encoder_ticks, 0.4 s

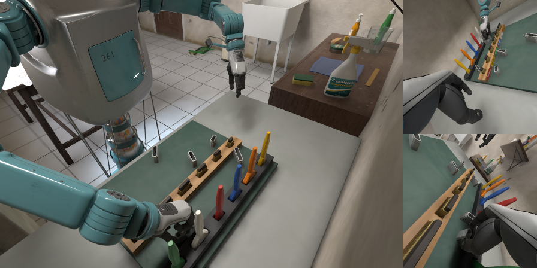R joints 78 54 -98 68 125 -38 -77, 560 -337 46, 16 -7 -99, 41 91 0, 10, tips 15 29 123, 16 65 125, 7 44 72. L joints 74 52 -76 107 72 -54 7, 501 166 158, 0 0 -100, -67 74 0, 26, tips 15 -18 124, 15 -75 125, 6 -44 74. Torso joints 328. Base. Camera 714 -502 562, -35 66 -67, 89 45 -3
2937,2658,930,2826,3468,1610,1174,10,15,29,123,16,65,125,7,44,72,2893,2638,1187,3270,2866,1429,2131,26,15,-18,124,15,-75,125,6,-44,74,328,0,0,2048

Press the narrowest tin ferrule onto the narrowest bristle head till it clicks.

3013,2676,884,2895,3438,1609,1250,0,16,43,120,17,52,121,7,44,67,2894,2638,1187,3270,2866,1429,2130,26,15,-19,124,15,-75,125,6,-44,74,327,0,0,2048
